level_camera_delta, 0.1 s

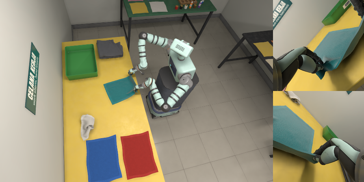R 62 1465 1037, -22 98 -2, -97 -22 -10, 0, tips 13 33 104, 19 41 105, 3 40 106. L 123 1466 844, -23 97 -5, 95 24 21, 0, tips 11 -34 104, 18 -45 104, 3 -44 106. Base. Camera 1532, 8 87 49, 100 -9 0

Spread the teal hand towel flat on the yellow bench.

R511518504501501498501t507540472i494470480m502484489 L510520503501503493500t508461472i498525485m502518489 B500500500
